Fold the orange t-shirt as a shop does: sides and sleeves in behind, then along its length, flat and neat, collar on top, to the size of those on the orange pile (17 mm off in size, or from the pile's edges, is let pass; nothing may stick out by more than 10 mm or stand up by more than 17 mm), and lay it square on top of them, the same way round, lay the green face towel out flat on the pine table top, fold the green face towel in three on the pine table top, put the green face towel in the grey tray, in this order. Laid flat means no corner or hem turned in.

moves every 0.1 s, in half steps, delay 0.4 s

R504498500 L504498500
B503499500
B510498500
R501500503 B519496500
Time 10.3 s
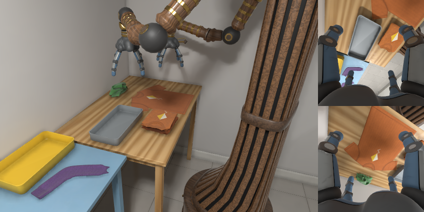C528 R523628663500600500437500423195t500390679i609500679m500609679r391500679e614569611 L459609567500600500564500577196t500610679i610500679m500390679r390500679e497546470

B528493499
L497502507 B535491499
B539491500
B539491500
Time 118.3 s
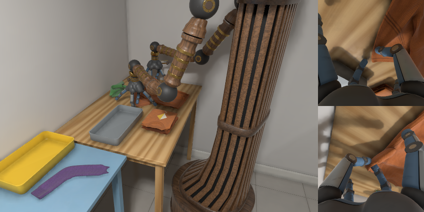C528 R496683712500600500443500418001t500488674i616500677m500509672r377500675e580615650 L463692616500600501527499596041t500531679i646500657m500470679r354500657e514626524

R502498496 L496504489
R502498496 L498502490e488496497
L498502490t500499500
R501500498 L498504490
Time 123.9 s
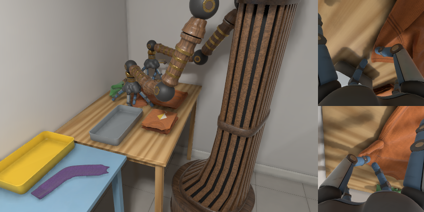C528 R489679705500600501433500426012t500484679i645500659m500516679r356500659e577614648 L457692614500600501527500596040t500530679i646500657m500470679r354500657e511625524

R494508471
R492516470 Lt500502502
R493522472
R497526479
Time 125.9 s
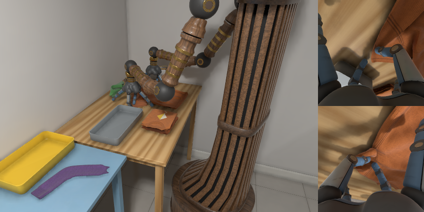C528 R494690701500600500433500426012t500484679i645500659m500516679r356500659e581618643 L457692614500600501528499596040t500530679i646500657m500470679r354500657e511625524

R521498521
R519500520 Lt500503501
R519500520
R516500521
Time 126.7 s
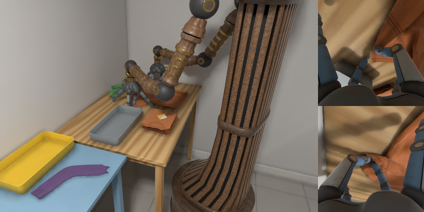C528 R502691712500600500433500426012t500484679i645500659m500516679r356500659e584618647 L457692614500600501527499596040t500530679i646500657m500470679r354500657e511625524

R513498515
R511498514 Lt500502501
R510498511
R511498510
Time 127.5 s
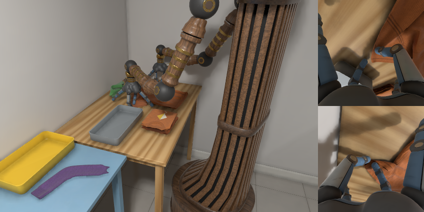C528 R508691719500600500433500426012t500484679i645500659m500516679r356500659e586618649 L457692614500600501527500596040t500530679i646500657m500470679r354500657e511625524

R498492499
R498486499
R496484498
R495484497
R492482498
R490482497
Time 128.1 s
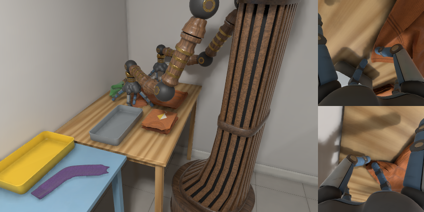C528 R508690720500600500433500426012t500484679i645500659m500516679r356500659e586618650 L457692614500600501527500596040t500530679i646500657m500470679r354500657e511625524

R489484495
R488488492
R486492489
R482498487 Lt500503502
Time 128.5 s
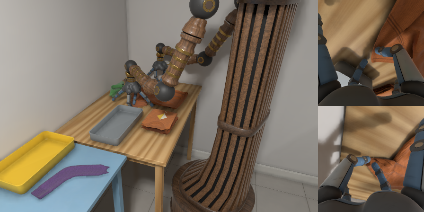C528 R507687719500600500433500426012t500484679i645500659m500516679r356500659e585617650 L457692614500600501527500596040t500530679i646500657m500470679r354500657e511625524

R476500482
R470500475
R469502472
R471502473
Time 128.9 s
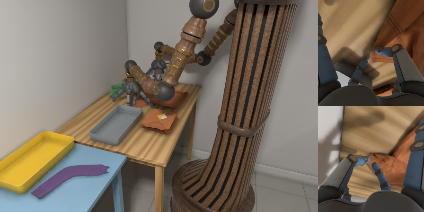C528 R503684718500600500433500426012t500484679i645500659m500516679r356500659e583616650 L457692614500600501527500596040t500530679i646500657m500470679r354500657e511625524

R482504478
R490508484
R499514488 Lt500503501
R505518489
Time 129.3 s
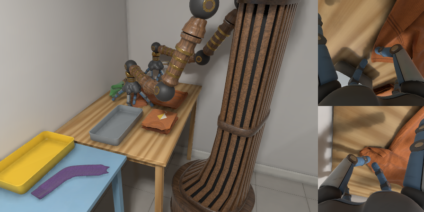C528 R497685713500600500433500426012t500484679i645500659m500516679r356500659e580615649 L457692614500600501527499596040t500530679i646500657m500470679r354500657e511625524

R511518490
R514514494
R518506495
R520502494
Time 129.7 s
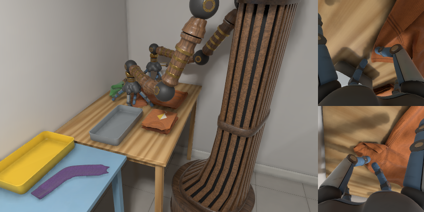C528 R494687709500600500433500426012t500484679i645500659m500516679r356500659e579615648 L457692614500600501528499596040t500530679i646500657m500470679r354500657e511625524

R524500496
R529498499
R533500496
R535500497
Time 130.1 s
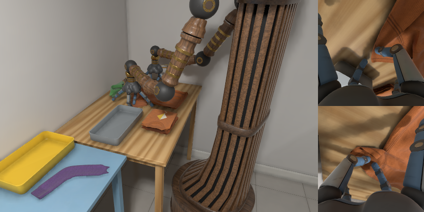C528 R497690708500600500433500426012t500484679i645500659m500516679r356500659e582617647 L457692614500600501527499596040t500530679i646500657m500470679r354500657e511625524

R534500499
R534500499
R532498498
R532498498
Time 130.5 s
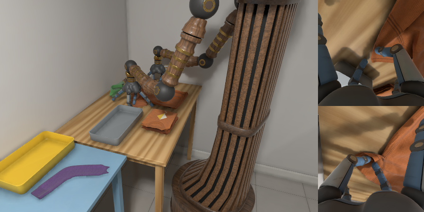C528 R503690707500600500433500426012t500484679i645500659m500516679r356500659e587620644 L457692614500600501527499596040t500530679i646500657m500470679r354500657e511625524

R532498498
R533500500
R533500500
R531498500 Lt500502501
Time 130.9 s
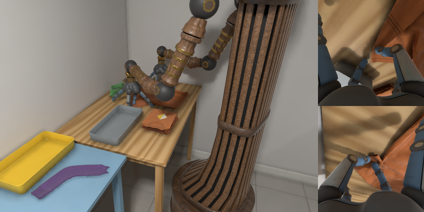C528 R510690707500600500433500426012t500484679i645500659m500516679r356500659e592623642 L457692614500600501527499596040t500530679i646500657m500470679r354500657e511625524

R529498496
R525498494
R523498493
R521494493
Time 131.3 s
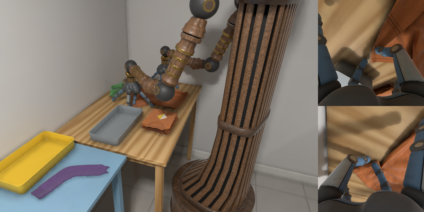C528 R517690707500600500433500426012t500484679i645500659m500516679r356500659e597625639 L457692614500600501527499596040t500530679i646500657m500470679r354500657e511625524

R520488492
R518484491
R516478490
R514476489
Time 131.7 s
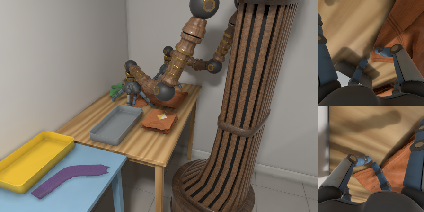C528 R523690706500600500433500426012t500484679i645500659m500516679r356500659e601626637 L457692614500600501527499596040t500530679i646500657m500470679r354500657e511625524

R513476491
R511476490
R510476489
R509476491
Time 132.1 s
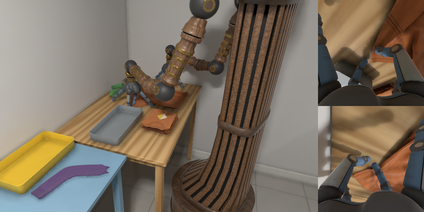C528 R526687705500600500433500426012t500484679i645500659m500516679r356500659e604628634 L457692614500600501527499596040t500530679i646500657m500470679r354500657e511625524

R508478493
R506482492
hold
hold
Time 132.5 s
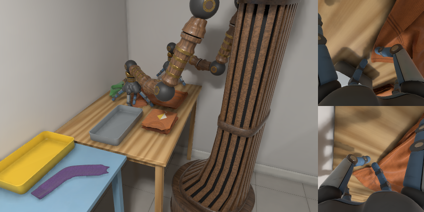C528 R529682703500600501433500426012t500484679i645500659m500516679r356500659e606628633 L457692614500600501527499596040t500530679i646500657m500470679r354500657e511625524

R503500499
R503498499
R504498497t500497500m500503500
R508496493500498500500t500491500m500508500
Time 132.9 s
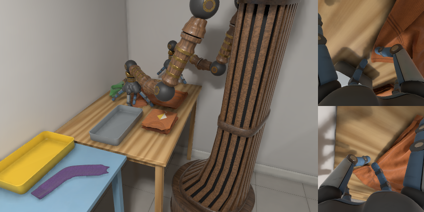C528 R530678701500600501433500426012t500484679i645500659m500516679r356500659e606628632 L457692614500600501527499596040t500530679i646500657m500470679r354500657e511625524

R514494485500496500500t500486500m500514500
R519494478500494500500
R523492476500494500500
R525492472500494500500
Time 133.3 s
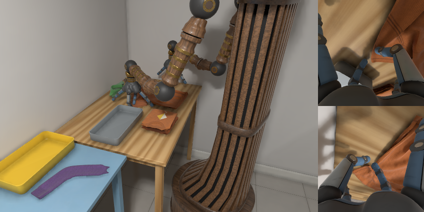C528 R530678701500600500433500426015t500483679i645500659m500517679r356500659e606628632 L457692614500600501527499596040t500530679i646500657m500470679r354500657e511625524

R528494469498494499500
R530494466498492499500
R531496464500492500500
R532498462500492500500
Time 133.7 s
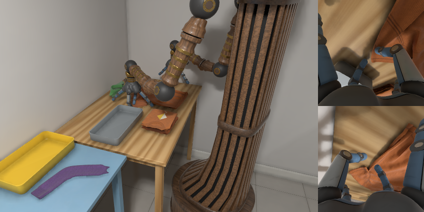C528 R535676696500600501436500423040t500470679i645500659m500529679r356500659e610630629 L457692614500600501527499596040t500530679i646500657m500470679r354500657e511625524

R531498459498492499500
R531500459498492499500
R531502459500494500500
R529504458500496500500
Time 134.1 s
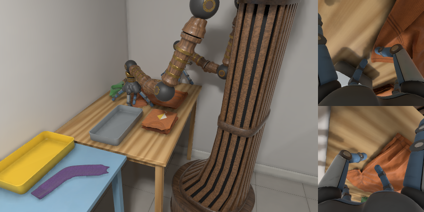C528 R540676689500600500440500420040t500470679i645500659m500530679r356500659e617631623 L457692614500600501527499596040t500530679i646500657m500470679r354500657e511625524

R526506459498494499500
R525508461498494499500
R524508463500496500500
R520508467500496500500
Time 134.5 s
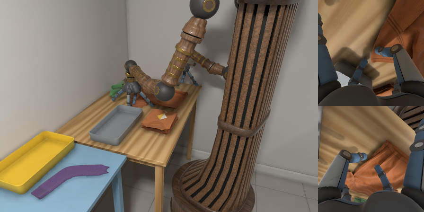C528 R548676680500600500445500416040t500470679i645500659m500530679r356500659e625632616 L457692614500600501527499596040t500530679i646500657m500470679r354500657e511625524

R518508471
R517506475500498500500
R514506480500498500500
R508504488
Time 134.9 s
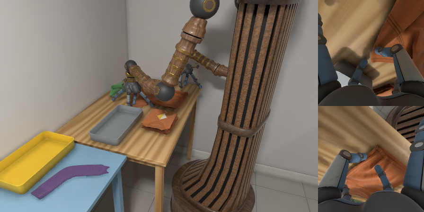C528 R553677671500600500448500414040t500470679i645500659m500530679r356500659e632632610 L457692614500600501527499596040t500530679i646500657m500470679r354500657e511625524

hold
hold
hold
R497502496t500503500m500497500r498500498
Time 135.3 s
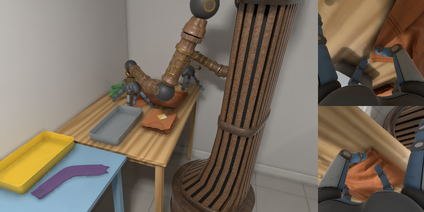C528 R556679666500600500450500414040t500470679i645500659m500530679r356500659e637631605 L457692614500600501527499596040t500530679i646500657m500470679r354500657e510625524

R493504492t500508500m500492500
R492506489t500512500m500488500
R491508487m500491500
R489510486t500504498i500500499m500494497r498500498
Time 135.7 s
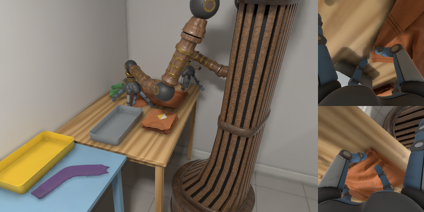C528 R556679666500600500450500414040t500470679i645500659m500530679r356500659e638631605 L457692614500600501527499596040t500530679i646500657m500470679r354500657e510625524

R490512489t500502500i501500499m500498500r497500497
R492512489t500502499m500497499r497500497
R493514492t500506497i501500499m500491496r499500499
R498516495t500501500i504500497m500499500r497500497 Lt500502500
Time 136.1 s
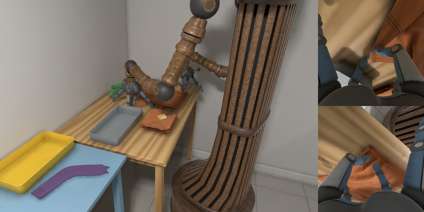C528 R554681664500600500450500414018t500482679i645500659m500520679r357500660e637631605 L457692614500600501527499596040t500530679i646500657m500470679r354500657e510625524

R500518496t500500501i503500497m500499500
R502518496t500503499i500500499m500495498r499500499
R501518498t500500501i502500498m500501502r496500496 Lt500502501
R501518498t500501500i501500499m500499500r496500496
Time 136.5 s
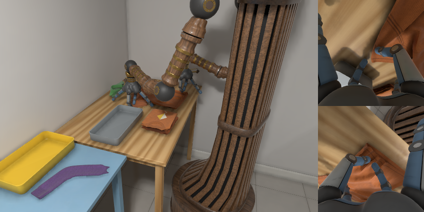C528 R552684662500600500450500414008t500486676i642500661m500513676r358500661e637631605 L457692614500600501527499596040t500530679i646500657m500470679r354500657e510625524

R501516498t500504498i496500504m500494497r499500499
R501514498t500499501i501500499m500502501r497500497
R503512499r497500497
Rr493500494 Lt500501502
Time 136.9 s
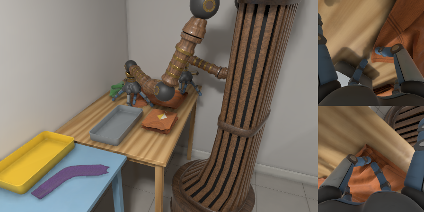C528 R552688661500600500450500414005t500487677i643500659m500512676r359500662e638631605 L457692614500600501527500596040t500530678i646500657m500470679r354500657e510625524

hold
Rt500498501m500503502r492500493
Rm500503502r497500497
Rm500503502
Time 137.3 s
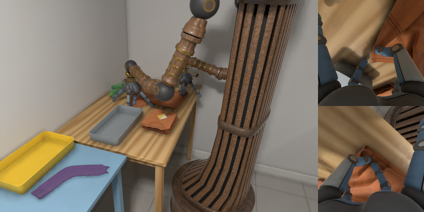C528 R552692661500600500450500414008t500486678i645500658m500513677r361500664e638631605 L457692614500600501527500596040t500530678i646500657m500470679r354500657e510625524

Rm500503502
R504500502
R506500505m500504501
R507502508t500498500m500504501
